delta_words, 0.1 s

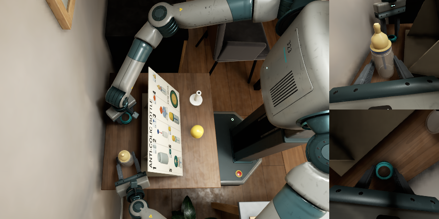R -153 1048 345, 0 100 0, -73 0 -68, 61. L -135 1012 144, -30 50 81, 94 0 35, 61. Base. Camera 1068, 3 94 35, 100 -4 0

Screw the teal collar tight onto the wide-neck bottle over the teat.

R up 38 near 5 ccw 5 close 4 L down 1 tipaway 0 close 6 B500500500
